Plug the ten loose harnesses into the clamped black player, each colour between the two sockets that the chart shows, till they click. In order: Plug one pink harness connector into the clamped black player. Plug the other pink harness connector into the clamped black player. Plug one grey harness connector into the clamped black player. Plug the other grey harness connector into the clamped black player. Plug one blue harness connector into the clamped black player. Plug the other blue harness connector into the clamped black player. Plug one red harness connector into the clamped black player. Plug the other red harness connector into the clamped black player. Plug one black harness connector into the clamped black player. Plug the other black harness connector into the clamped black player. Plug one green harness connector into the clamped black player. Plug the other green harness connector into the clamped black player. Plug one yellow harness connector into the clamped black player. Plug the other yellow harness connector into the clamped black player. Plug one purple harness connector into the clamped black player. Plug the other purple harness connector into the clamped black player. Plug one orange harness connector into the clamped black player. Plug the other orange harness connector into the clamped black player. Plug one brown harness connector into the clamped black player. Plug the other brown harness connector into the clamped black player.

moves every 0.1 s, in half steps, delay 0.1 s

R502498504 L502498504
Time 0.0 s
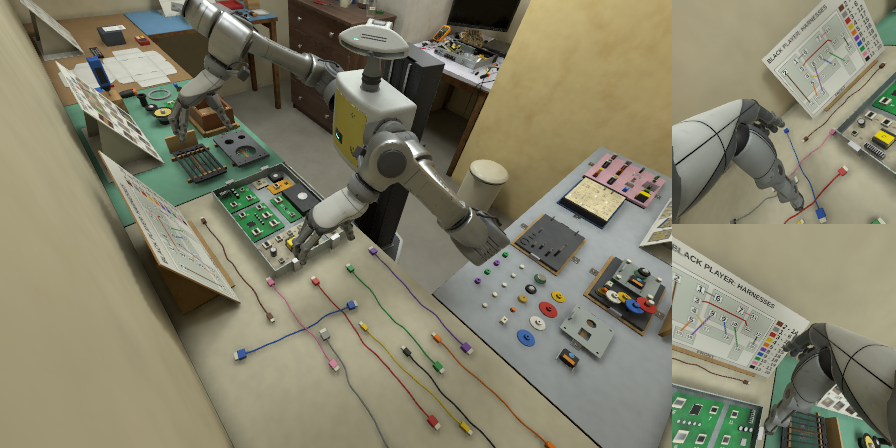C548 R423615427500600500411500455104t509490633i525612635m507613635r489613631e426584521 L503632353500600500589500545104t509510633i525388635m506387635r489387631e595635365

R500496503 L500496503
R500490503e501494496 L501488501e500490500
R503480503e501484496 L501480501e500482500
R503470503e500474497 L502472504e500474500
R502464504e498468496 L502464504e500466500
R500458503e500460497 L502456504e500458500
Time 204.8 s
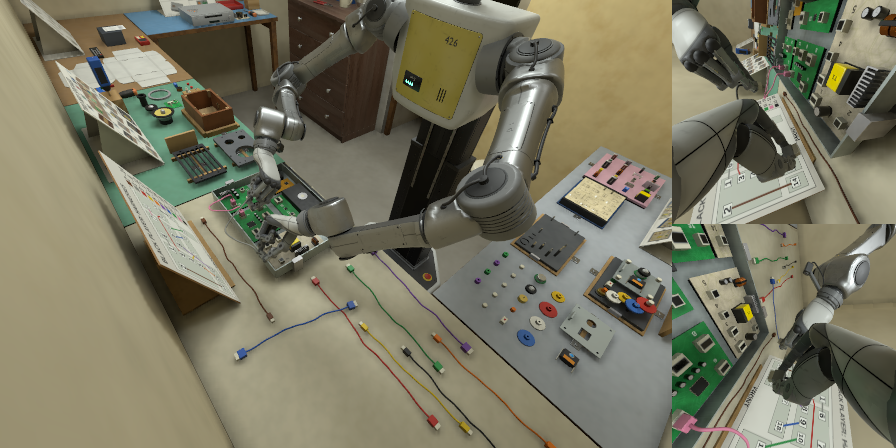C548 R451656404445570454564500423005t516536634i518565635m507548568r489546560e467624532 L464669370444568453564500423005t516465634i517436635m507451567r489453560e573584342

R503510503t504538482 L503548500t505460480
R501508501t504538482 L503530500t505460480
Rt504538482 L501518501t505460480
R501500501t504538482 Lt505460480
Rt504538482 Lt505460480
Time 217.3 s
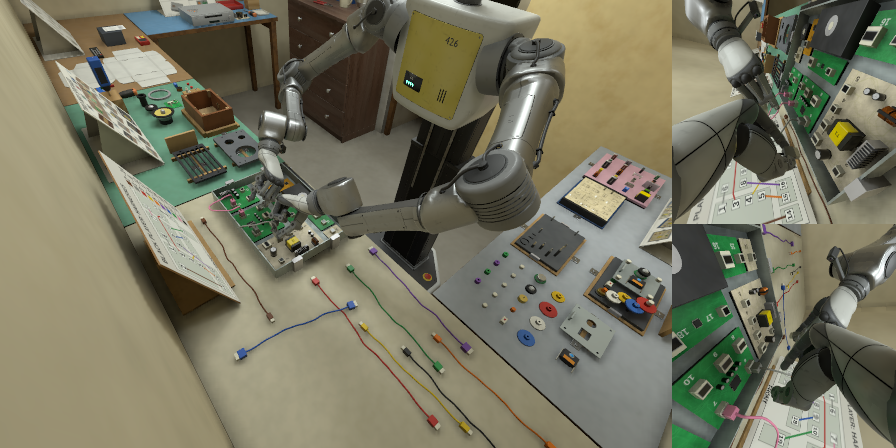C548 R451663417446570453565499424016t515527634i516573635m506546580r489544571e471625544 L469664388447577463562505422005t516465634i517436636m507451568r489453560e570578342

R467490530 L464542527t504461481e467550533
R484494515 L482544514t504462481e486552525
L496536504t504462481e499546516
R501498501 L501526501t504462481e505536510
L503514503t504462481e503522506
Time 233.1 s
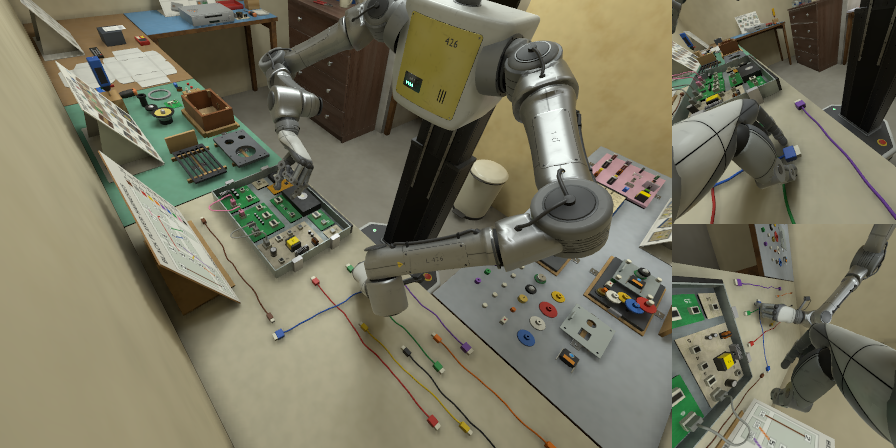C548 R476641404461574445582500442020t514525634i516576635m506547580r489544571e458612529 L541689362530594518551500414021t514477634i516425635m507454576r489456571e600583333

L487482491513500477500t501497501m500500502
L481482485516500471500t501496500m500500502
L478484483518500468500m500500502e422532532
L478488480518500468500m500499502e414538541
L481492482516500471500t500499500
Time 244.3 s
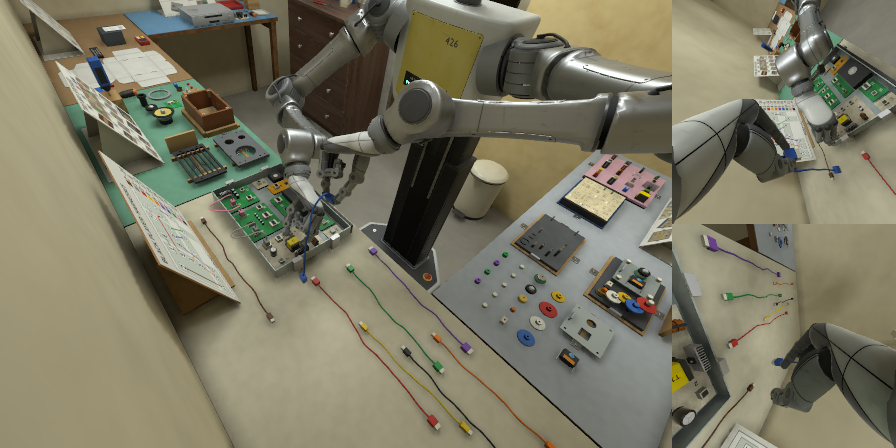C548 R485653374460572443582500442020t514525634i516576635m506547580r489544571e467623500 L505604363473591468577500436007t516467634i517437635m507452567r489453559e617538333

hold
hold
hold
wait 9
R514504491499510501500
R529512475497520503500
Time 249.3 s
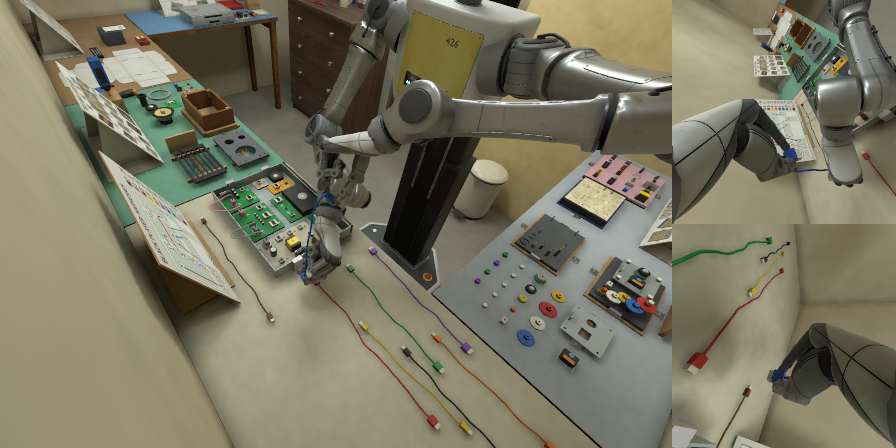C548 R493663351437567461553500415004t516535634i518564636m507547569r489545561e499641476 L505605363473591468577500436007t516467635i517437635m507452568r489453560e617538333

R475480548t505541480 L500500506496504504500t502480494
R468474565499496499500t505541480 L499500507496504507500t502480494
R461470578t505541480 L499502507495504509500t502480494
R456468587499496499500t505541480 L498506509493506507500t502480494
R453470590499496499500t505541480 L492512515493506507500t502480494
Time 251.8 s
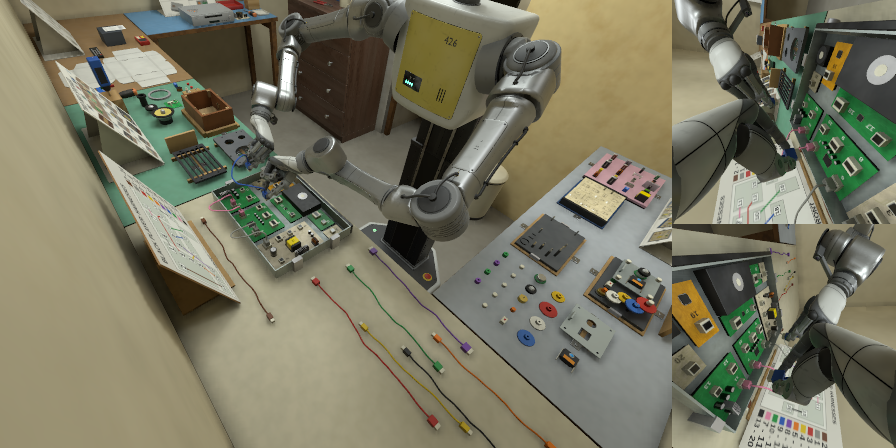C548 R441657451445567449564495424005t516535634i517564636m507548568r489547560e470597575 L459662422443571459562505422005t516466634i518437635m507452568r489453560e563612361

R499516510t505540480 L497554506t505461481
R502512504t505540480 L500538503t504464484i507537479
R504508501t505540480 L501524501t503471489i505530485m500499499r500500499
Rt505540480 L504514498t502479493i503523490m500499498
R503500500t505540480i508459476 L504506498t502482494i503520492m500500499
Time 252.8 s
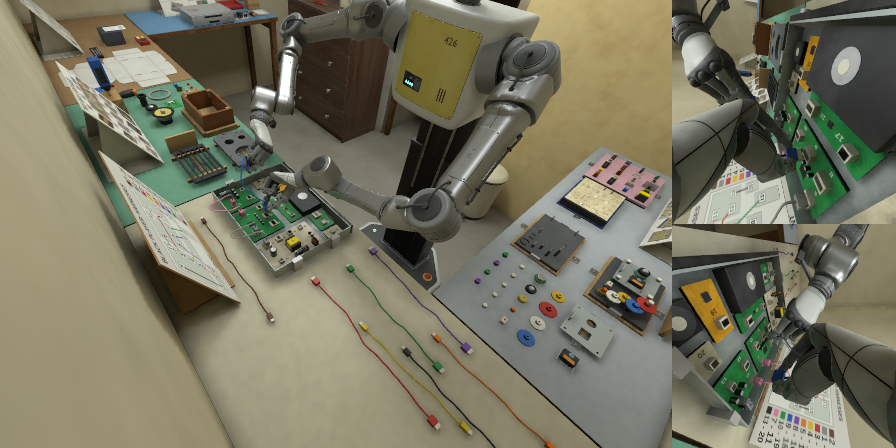C548 R439662453445567449564495424005t516535634i517564636m507548568r489547560e471597576 L457676424442570459562505422007t516467634i521438636m507451567r489453560e565622369

Rt504540480 Lt505480494i504518493
Rt504540480
R506496497t504540480 L503496497
Rt504540480 L504496496
Rt504540480
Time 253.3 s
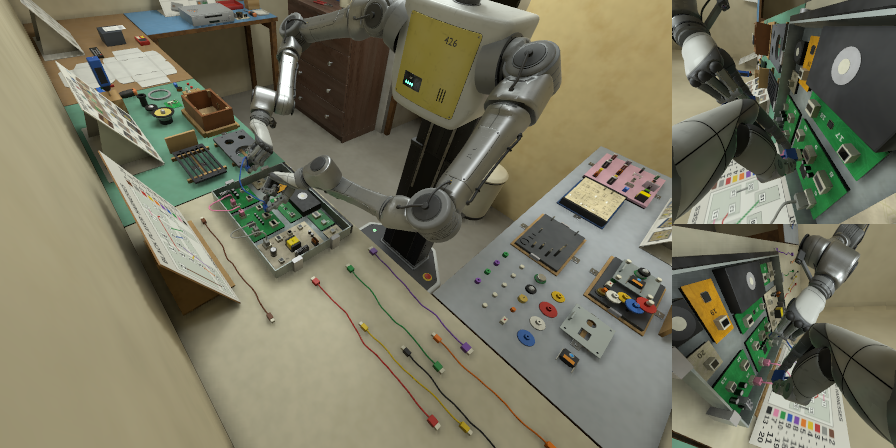C548 R439662453445567449564495424005t516535634i517564636m507548568r489547560e471598576 L457676424442570459562505422007t516468634i520438635m507451567r489453560e565622368

R506498500t504540480 Lt505480494i500519492
Rt504540480 Lt506480494
Rt504540480 Lt506480494
Rt504540480 Lt506479494i503518493
Rt504540480 Lt506479494
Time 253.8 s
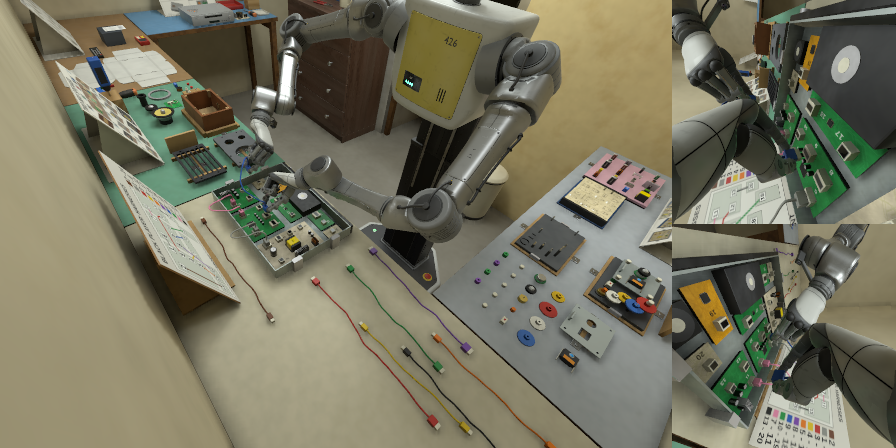C548 R440662453445567449564495424005t516535634i517564636m507548568r489547560e471598576 L457676424442570459562505422007t516468634i517437635m507451567r489453560e565622368

Rt504540480 L503500500t506479494
Rt504540480 L503506503500498503500t506480494
Rt504540480 L503508503499496504500t506480494
Rt504540480 L504508501499496504500t506480494
Rt504540480 L503508500t506480494
Rt504540480 L501506501t506480494
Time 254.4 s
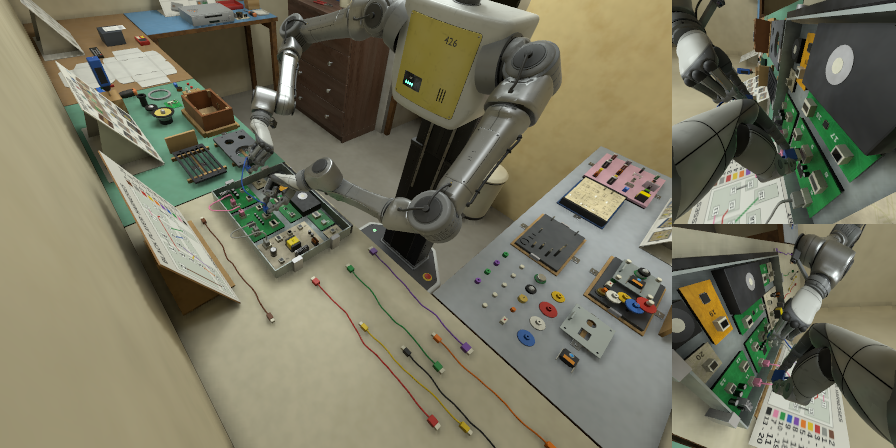C548 R440662453445567449564495424005t516535634i517564636m507548568r489547560e471598576 L458678424442569457563506423007t516468634i517437635m507451567r489453560e567625370

Rt504540480 L501506501t506480494
Rt504540480 L503508500t506480494
Rt504540480 L501508499t506480494
Rt504540480 L503510497t506477492i504521491
Rt504540480 L501512496t507472490i505525489
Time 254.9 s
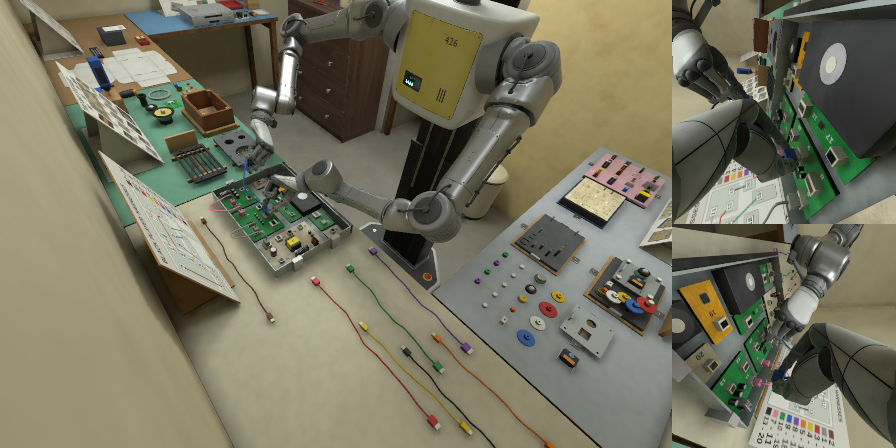C548 R440662453445567449564495424005t516535634i517564636m507548568r489547560e471598576 L457679424441569457563506423007t516468634i517437635m507451567r489453560e567627371

Rt504540480 Lt507468487i506529486
Rt504540480 L500510497t508464485i507532483
Rt504540480 Lt508461482i508535480
Rt504540480 Lt508459480i508537478
Rt504540480 L500510497i508537479
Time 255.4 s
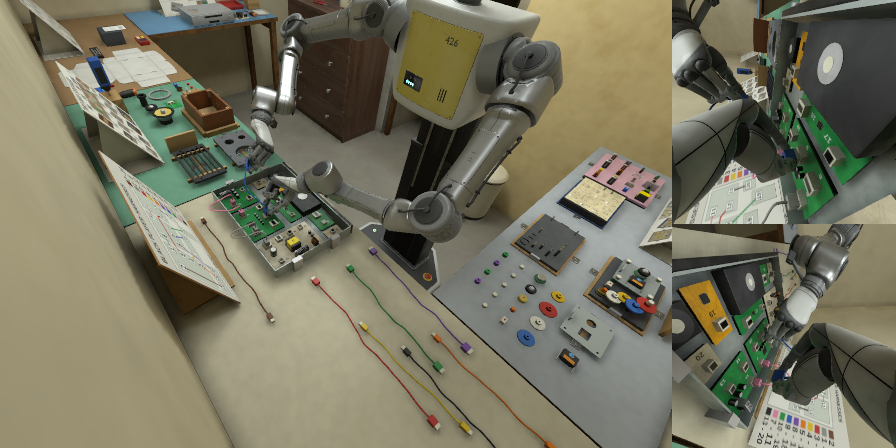C548 R440662453445567449564495424005t516535634i517564636m507548568r489547560e471598575 L457680424441569457563506423007t516467634i517438635m507451567r489453560e567627372

Rt504540480 L498514496
Rt504540480 L498516496
Rt504540480 L497518494t505459480
Rt504540480 L497516494t505459481
Rt504540480 L498514496t505459480
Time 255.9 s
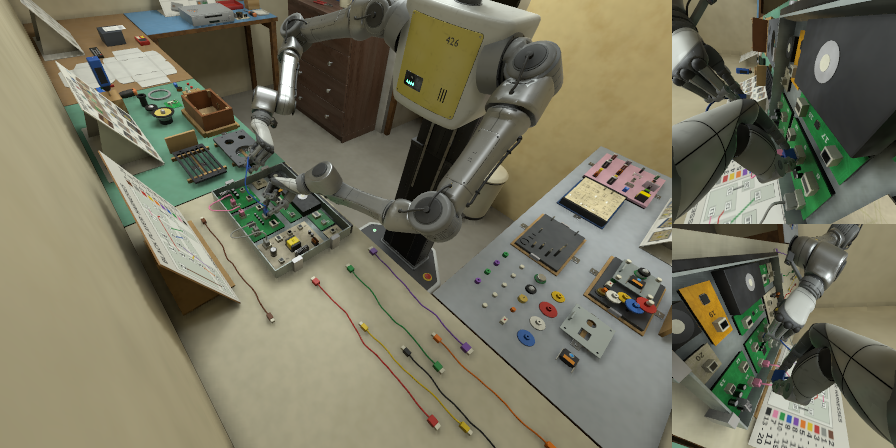C548 R440662453445567449564495424005t516535634i517564636m507548568r489547560e471598575 L457681424441569457563506423006t516467634i517438635m507451567r489453560e567628372

Rt504540480 L501510499t505459481
Rt504540480 L501510499t505459480
Rt504540480 Lt505459480
Rt504540480 Lt505459480
Rt504540480 Lt505459480
Rt504540480 L501508499t505459480
Rt504540480 L503504500t505459480
Rt504540480 L503500500t503472490i505526488
Rt504540480 Lt500493498i501507498
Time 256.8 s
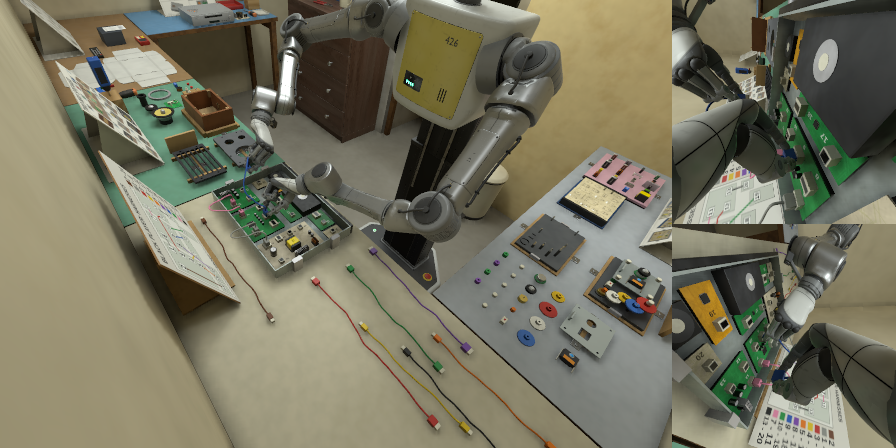C548 R440662453445567449564495424005t516535634i517564636m507548568r489547560e471598575 L457681424442569457564506423006t516467634i517438635m507451567r489453560e567628372

Rt504540480 L503500500t500501500i500499500
Rt504540480 L503500500
Rt504540480
Rt503540480 Lt500500499i500500499
Rt503540480 Lt500503499i500497499
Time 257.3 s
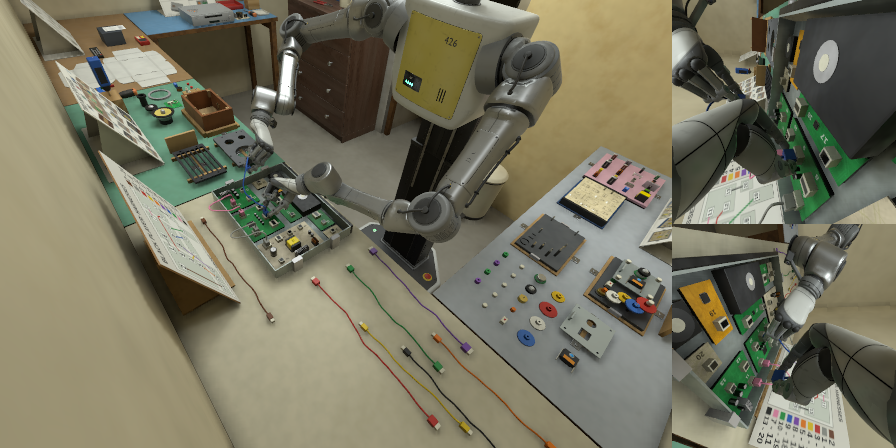C548 R440662453445567449564495424005t516535634i517564636m507548568r489547560e471598576 L457681424442569457563506423010t515470634i517436635m507451567r489453560e568628372

Rt503540480 Lt499505500i499491500m500501505r500502504
Rt503540480 Lt499504500i499491500m500500505r500503507
Rt503540480 Lt500500501i499495501m500503506r500503507
Rt503540480 L504496501m499501506r500501506
Rt503540480 L509490505m499499504r500500504
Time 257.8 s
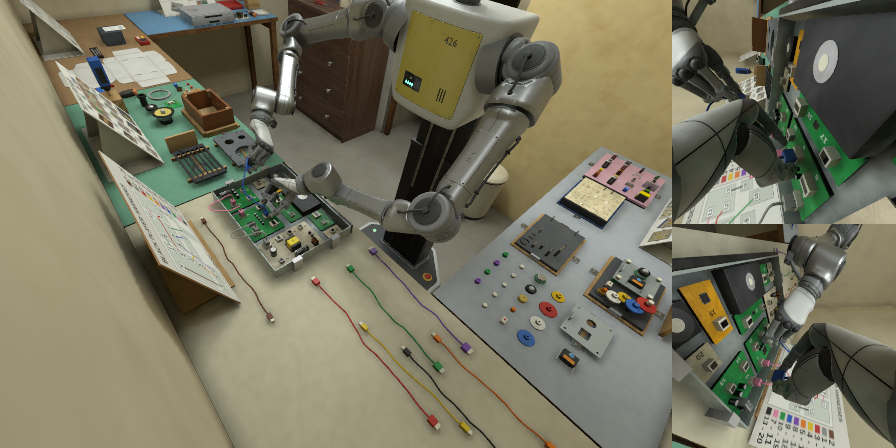C548 R440662453445567449564495424005t516535634i517564636m507548568r489547560e471598576 L457681424442569457563506423018t515473634i516426635m507453574r489457567e568628372

Rt503540480 L513482509m499499504r500500503
Rt503540480 L520466513e492480485
R504498498t503540480 L526448516m500500502
R513500495t503540480 L536436514m500500502
R526502489t503540480 L548436506500500497500
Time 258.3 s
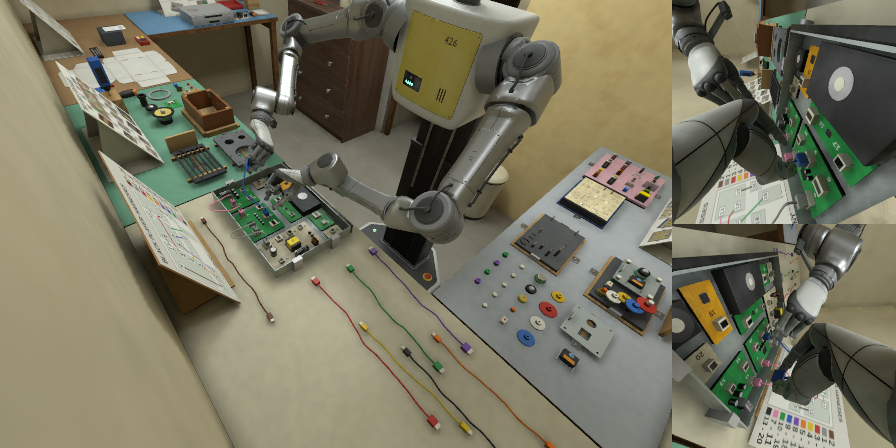C548 R440662452445567449564495424005t516535634i517564636m507548568r489547560e471598576 L462673427441569457563506423017t515472634i516426636m507453578r489457571e567625369

R546502480t503540480 L563448493498500496500
R561504472t503540480 L577464478498500493500m500500501
R575510466t503540480 L586478468498500493500e544474448
R579518464t503540480 L586486465498500493500
R571528467t503540480 L572492468497500494500
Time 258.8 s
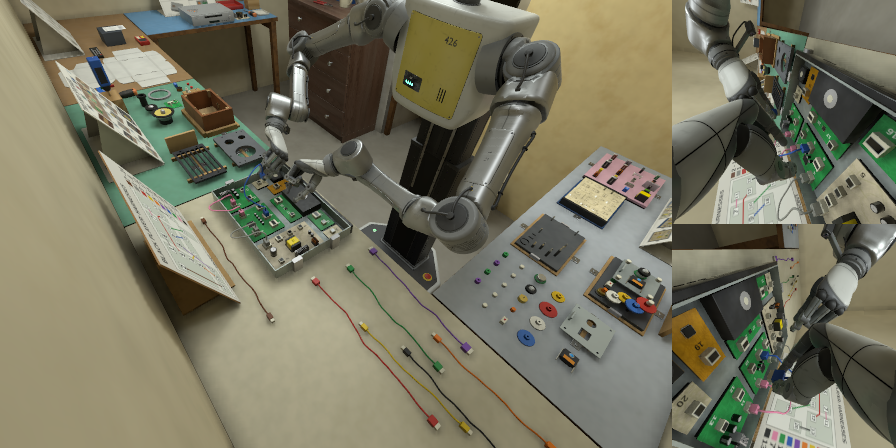C548 R454664446445567449564495424005t516535634i517564636m507548568r489547560e477611574 L480663423444571457563503423016t515472634i516426636m507453580r489457571e575618358

R554538476499498501500t503540480 L553494478
R535542486t503540480 L531496487498498496500
R520540493t503540480 L515498495
R510532498t503540480 L507500498
R503522500t503540480
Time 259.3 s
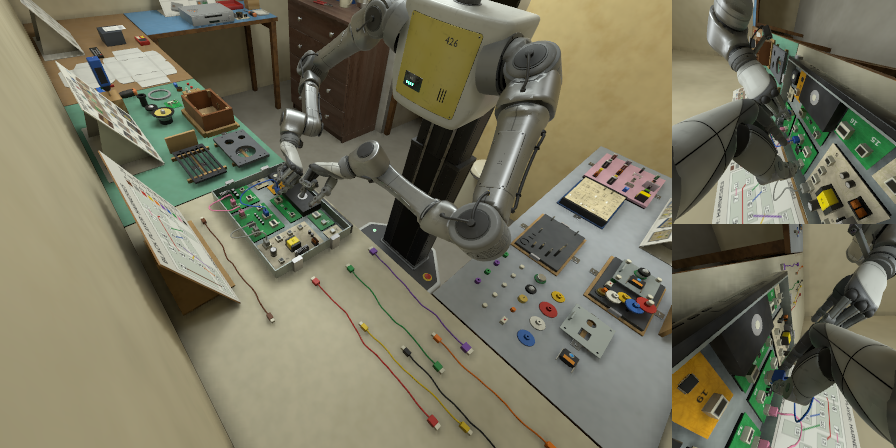C548 R464674441445566449565495424005t516535634i517564636m507548568r489547560e486626570 L490662419447572456563500423016t515472634i516426636m507453580r489457571e583615352

R503508500t503540480
Rt503540480
Rt503540480
Rt503540480
Rt503540480
Rt503540480
Rt503540480
Rt503540480
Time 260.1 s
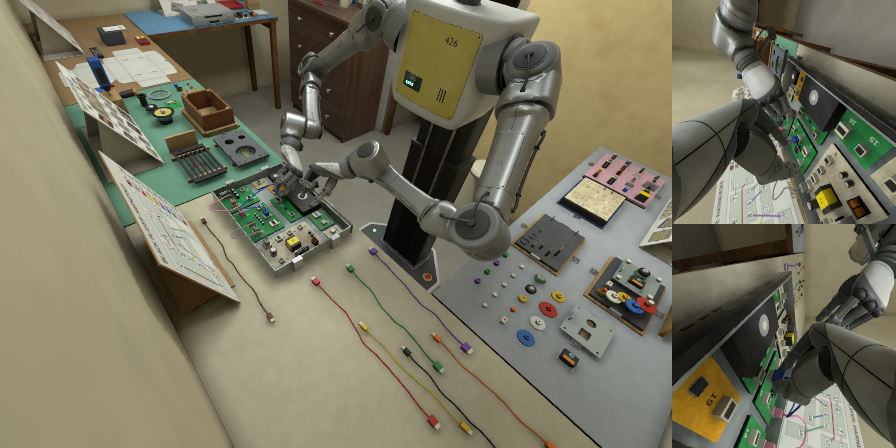C548 R464676441445566449565495424005t516535634i517564636m507548568r489547560e487627569 L490662419447572456564500423016t515472634i516426636m507453580r489457571e583615352

R503500500t503540480
R501506501499498501500t503540480
R501510501497496503500t503540480
R501510501t503540480
R503508500t503540480
R503506500t503540480
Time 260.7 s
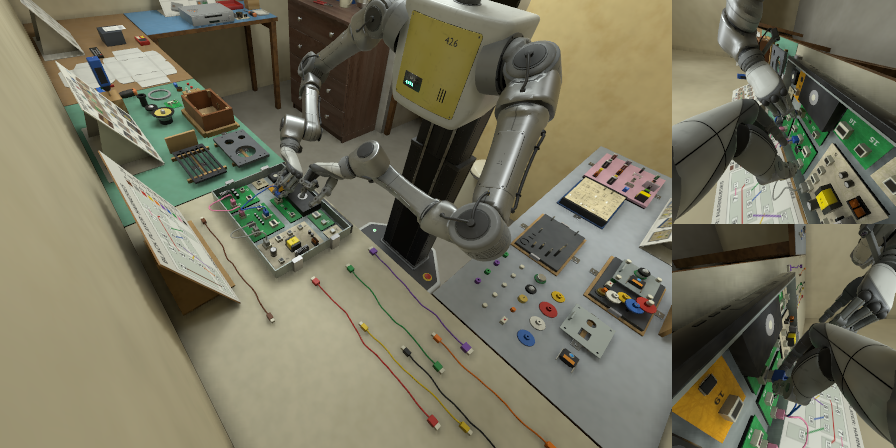C548 R464679441446565447566495425005t516535634i517564636m507548568r489547560e487627570 L490662419447572456564500423016t515472634i516426636m507453580r489457571e583615352

R503506500t503540480
R503508500t503540480
R503510500t503540480
R503512500t503540480
R503512500t502540480
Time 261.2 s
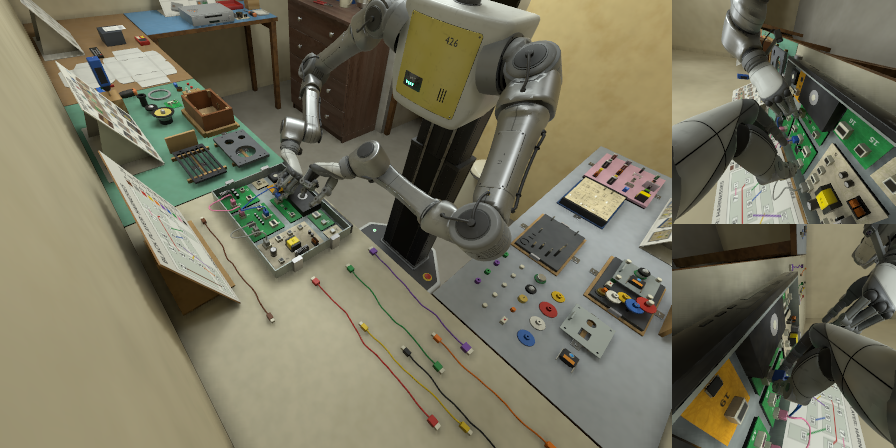C548 R464680441445564446567495426005t516535634i517564636m507548568r489547560e488628569 L490662419447572456564500423016t515472634i516426636m507453580r489457571e583615352

R501512501t502540480
Rt502540480
Rt502540480
Rt502540480
Rt502540480
R503514500t502540480
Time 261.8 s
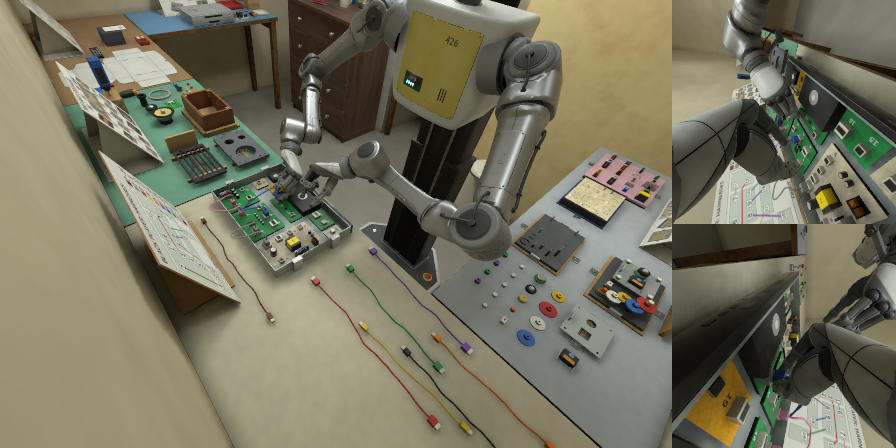C548 R464681441445564446567495426005t516535634i517564636m507548568r489547560e488628569 L490662419447572456564500423016t515472634i516426636m507453580r489457571e583615352

R503516500t502540480
R501518501t502540480
R500512500t502540480
R501512501t502540480
R504512501t502540480
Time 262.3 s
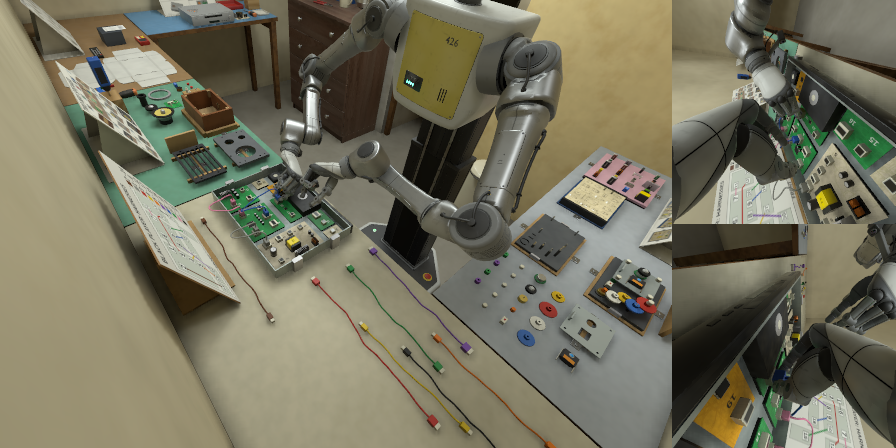C548 R464682441445564446567495426005t516535634i517564636m507548568r489547560e488629569 L490662419447572456564500423016t515472634i516426636m507453580r489457571e583615352

Rt502540480
Rt502540480
R503512503t502540480
Rt502540480
R504510501t502540480
R503504500t502540480
R503500500t500528489i505471487
R503500500t500507498i501493498
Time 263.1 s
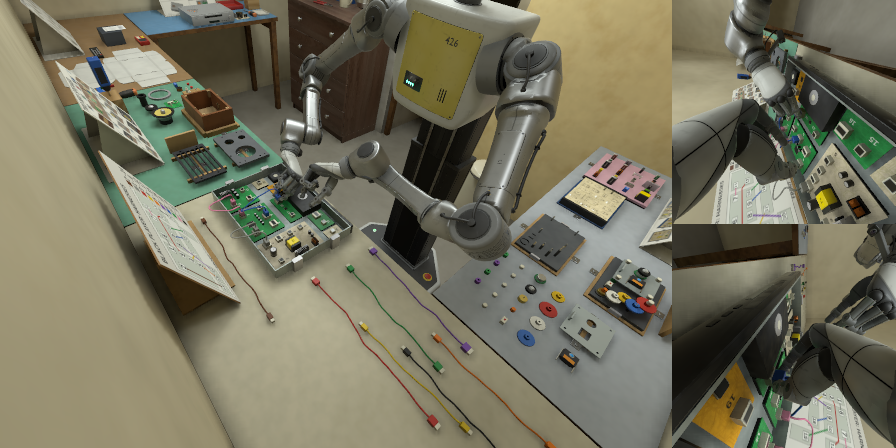C548 R464682441445564447567495425005t516535634i517564636m507548568r489547560e488629569 L490662419447572456564500423016t515472634i516426636m507453580r489457571e583615352

Rt500499500i499500500
Ri499501500
hold
Rt500500499i500500499
Rt500497499i500503499
Rt499494500i500507499m500499505r500498504
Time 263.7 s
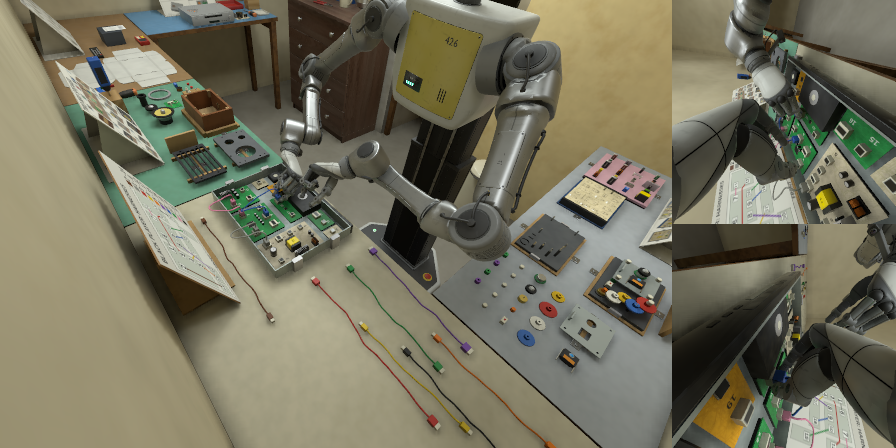C548 R464682441446565447566495425009t516532634i517567636m507548568r489547560e488629569 L490662419447572456564500423016t515472634i516426636m507453580r489457571e583615352

Ri500508499r500497507
Rt500498500i500504500m500497505r500497507
R504496501m500500506r500499506 L503496497501498501500t500499500i500502500
R509490505t500501500m499500507r500500504 L502490489510494501500
R513482509i500499500m500500503r500500503e510498512 L503484479517488499500i500501500
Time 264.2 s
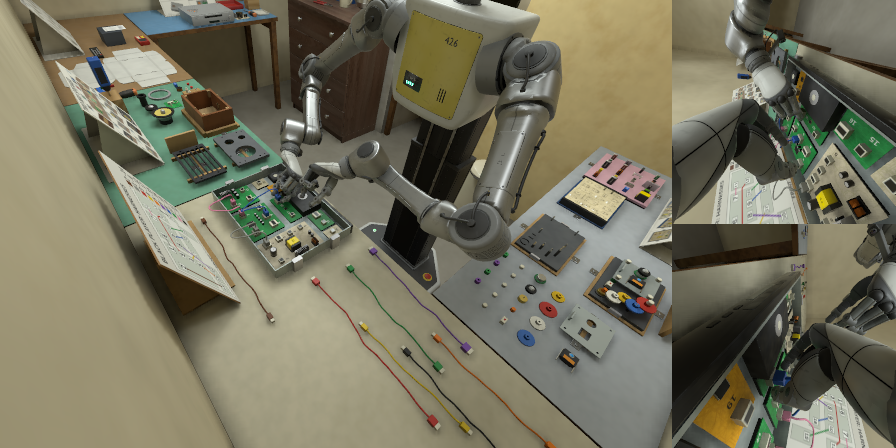C548 R464682441446565447566495425016t515528634i517574635m507546575r489544568e488629569 L490662419447572456564500423016t515472634i516427636m507453580r489457571e583616352

R522466515m500500502 L506478470523482499500
R525450517m500501502 L505476464528480499500
R522430515 L505474462531478499500
R514416505500498500500t500498500i500501500 L505472459531476499500
R502408491 L507476457531476499500
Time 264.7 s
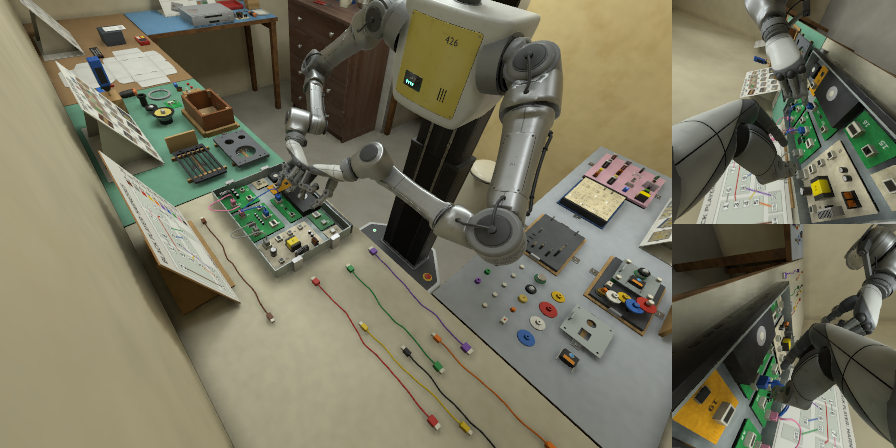C548 R469671445445565447566495425016t515528634i517574635m507547580r489544571e490625574 L491657411454582465575515436015t515471634i516427636m507453580r489457571e592615348

R490410475501496499500 L508482456531476499500
R480418460504494498500 L512492454531476499500e546500488
R475428447504492498500 L515500451531476499500e549502491
R480446433506490497500 L519506450531476499500e557508497
R495460422507488498500 L522510449531476499500
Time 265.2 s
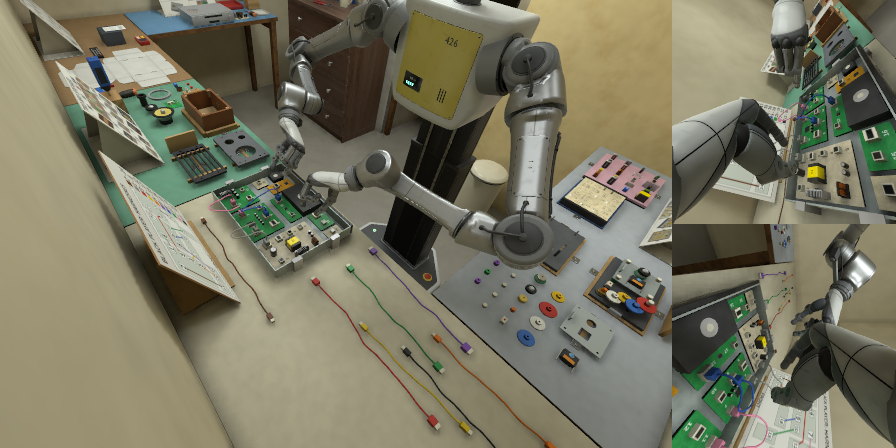C548 R466649437448567446570496428018t515526634i517575635m507547580r489544571e474614568 L493654400462591482587529461015t515471634i516427636m507453580r489457571e604615345

R516472414508486497500 L522512449531476499500
R534478412508486497500e456504397 L522514449531476499500
R541482413508486497500e465508393 L520514448531476499500
R543484420508486497500 L522514449531476499500
R538486435506488497500 L522512449531478499500
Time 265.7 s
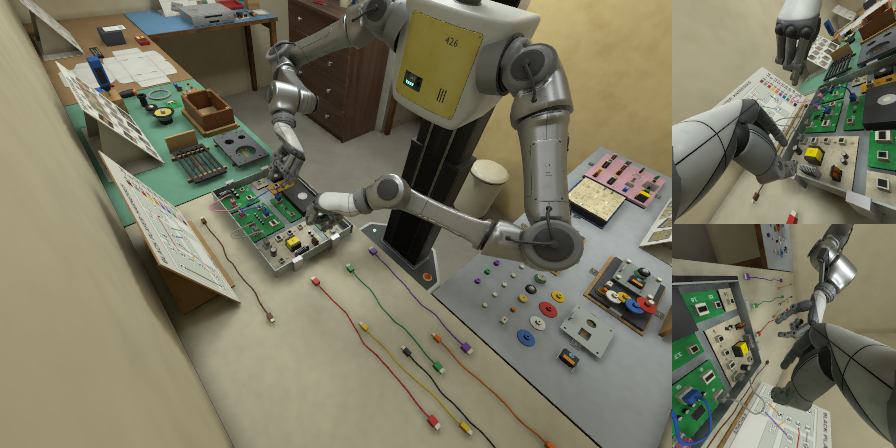C548 R470643415457572446577499437018t515526634i517575635m507547580r489544571e460611543 L499657387466594501594534490015t515471634i516427636m507453580r489457571e619618346

R529490453504492498500 L520514451531478499500
R515494478 L520514451531476499500
R505496494500498500500 L522514452530476497500
L522514452530476497500
L520514451531476499500
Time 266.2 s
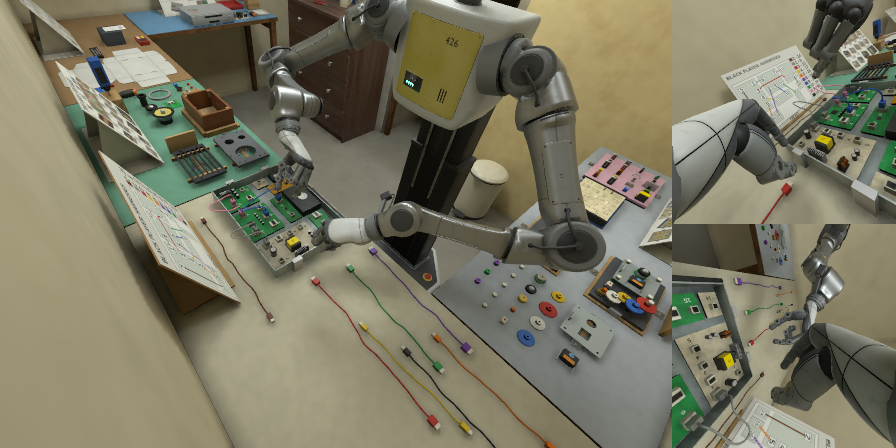C548 R476641404461574446581500442018t515526634i517575635m507547580r489544571e457611529 L504661374465591522593531520015t515471634i516427636m507453580r489457571e631619348

L519518452531476499500
L518522457530476497500
L517526464530476497500
L513526468531476499500
L512532473531476499500
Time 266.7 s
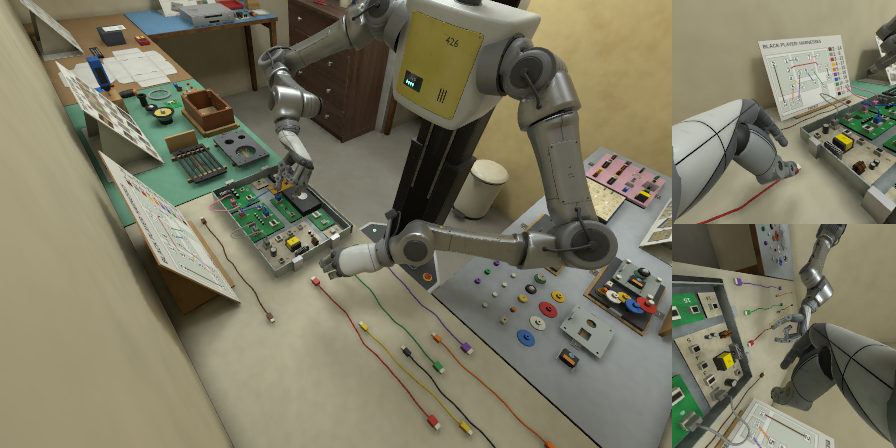C548 R476641404461574446581500442018t515526634i517575635m507547580r489544571e457611529 L509667363460583539586519547015t515471634i516427636m507453580r489457571e639620351

L510534477530476497500
L510536480525480496500
L508534485521484498500
L504530490514488499500
L503522494
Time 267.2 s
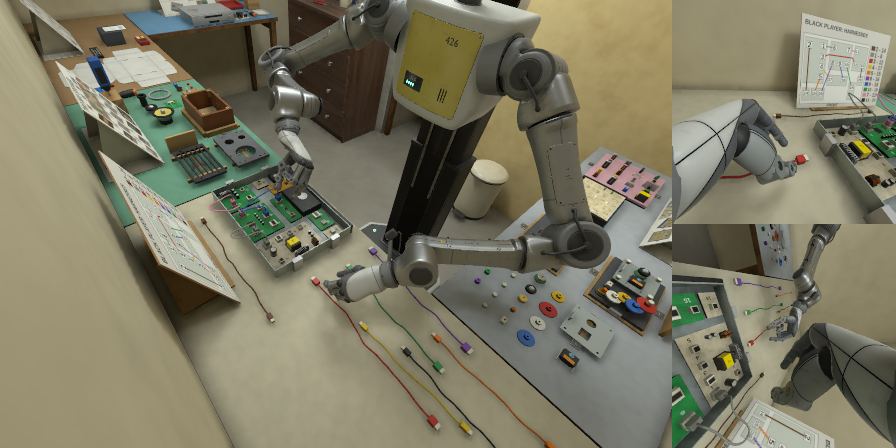C548 R476641404461574446581500442018t515526634i517575635m507547580r489544571e457611529 L511676357453572552575502566015t515471634i516427636m507453580r489457571e641625356

L503512500
hold
L500498503500498500500
hold
L501498501500500500500
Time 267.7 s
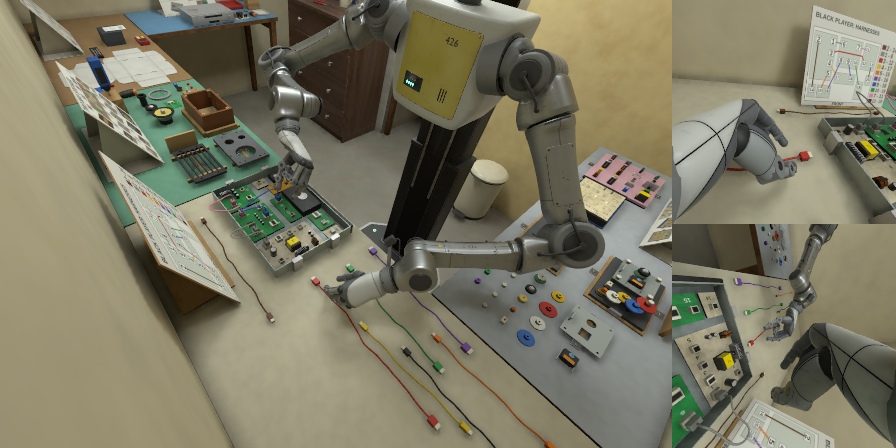C548 R476641404461574446581500442018t515526634i517575635m507547580r489544571e457611529 L511679356452570552573500568015t515471634i516427636m507453580r489457571e641627357

L501498501
hold
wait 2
R499498504 L499498504
R499500504
hold
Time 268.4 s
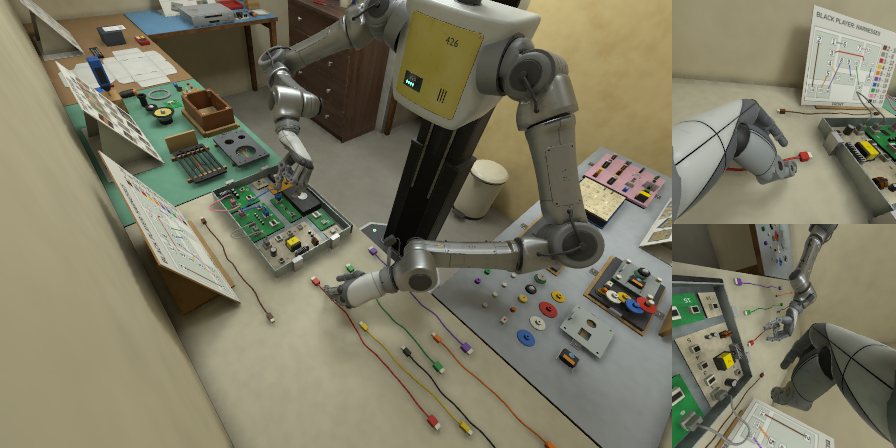C548 R476641404461574446581500442018t515526634i517575635m507547580r489544571e457611529 L511679356452570552573500568015t515471634i516427636m507453580r489457571e641627357

hold
L489506509
L475512518
L463518526e459524512
R500498503 L459522527
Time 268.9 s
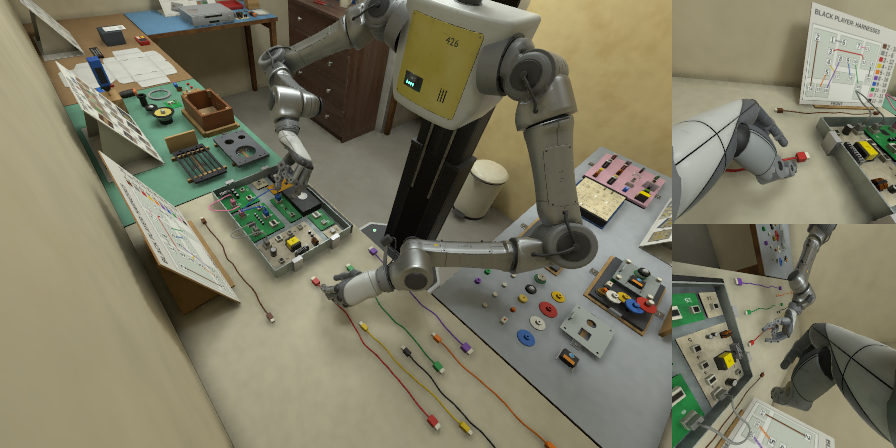C548 R476641404461574446581500442018t515526634i517575635m507547580r489544571e457611530 L508680358452570552573500568015t515471634i516427636m507453580r489457571e638630359

L464522521
L477522517
L488520510
L496518507
L499514504
